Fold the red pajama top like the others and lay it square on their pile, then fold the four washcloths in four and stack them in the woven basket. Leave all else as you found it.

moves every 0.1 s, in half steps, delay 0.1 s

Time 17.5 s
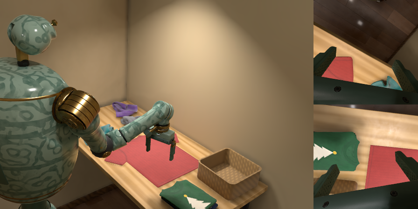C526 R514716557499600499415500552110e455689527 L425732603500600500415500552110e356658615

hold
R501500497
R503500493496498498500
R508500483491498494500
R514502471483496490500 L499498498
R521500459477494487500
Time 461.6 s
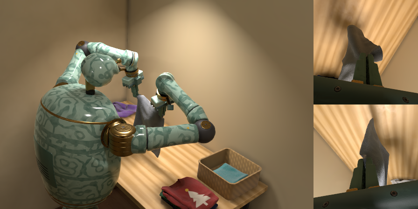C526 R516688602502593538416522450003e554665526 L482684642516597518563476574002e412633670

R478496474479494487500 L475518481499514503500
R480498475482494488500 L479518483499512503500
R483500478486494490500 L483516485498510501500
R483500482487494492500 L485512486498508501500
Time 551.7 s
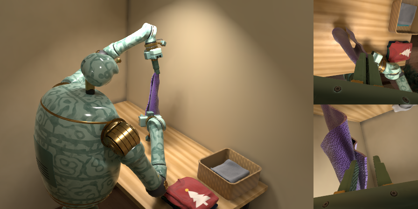C526 R497711641475524594403500474030e512737528 L509655654527595483545472416003e435643667

hold
hold
hold
hold
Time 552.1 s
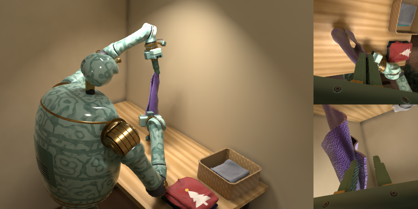C526 R497711641475524594403500474030e512737528 L509655654527595483545471416003e435643667

hold
hold
hold
R502500499502500499470
R506500501
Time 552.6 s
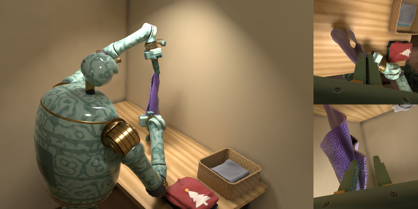C526 R497711641475524594403500474030e512737528 L509655654527595483545471416003e435643667

R507500503
R508500504
R509502503
R507502503
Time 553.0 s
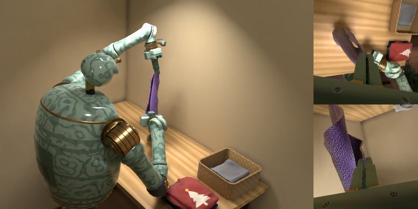C526 R499711642475524594404500474002e513737528 L509655654527595483545472416003e435643667

R503500501
hold
hold
hold
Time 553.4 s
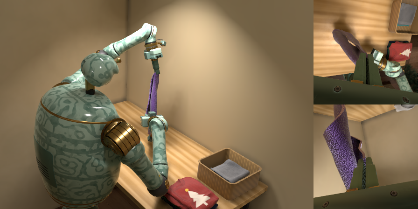C526 R499711642475524594403500474002e514736528 L509655654527595483545471416003e435643667

hold
hold
hold
hold
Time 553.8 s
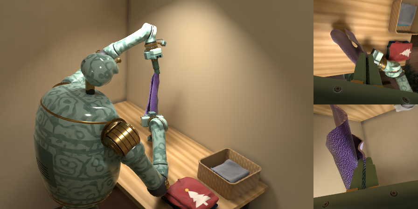C526 R499711642475524594403500474002e514736528 L509655654527595483545471416003e435643667

hold
hold
hold
hold
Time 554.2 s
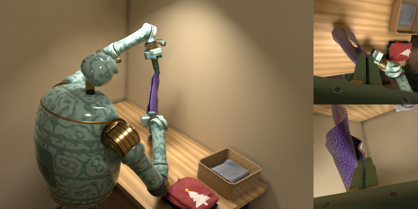C526 R499711642475524594403500474002e514736528 L509655654527595483545472416003e435643667

hold
hold
hold
hold
